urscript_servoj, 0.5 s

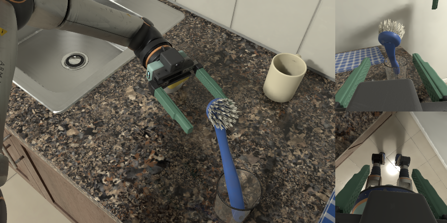R joints 122 9 -87 90 -58 97 -96, 347 18 242, 0 0 -100, 0 -100 0, 80. L joints -8 110 -38 80 31 87 53, 379 436 165, 46 -88 -9, -88 -47 2, 80. Torso joints 353. Camera 252 81 634, 10 61 -78, 99 -12 3
servoj([2.1282, 0.1640, -1.5263, 1.5755, -1.0157, 1.6919, -1.6826]) # right
rq_move(0) # right
servoj([-0.1462, 1.9174, -0.6678, 1.3966, 0.5326, 1.5202, 0.9251]) # left
rq_move(0) # left
set_torso([0.353])

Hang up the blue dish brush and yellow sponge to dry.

servoj([2.1295, 0.1633, -1.5255, 1.5731, -1.0149, 1.6939, -1.6835]) # right
servoj([-0.0304, 2.1091, -0.7906, 1.3345, 0.6388, 1.6966, 1.0523]) # left
set_torso([0.352])
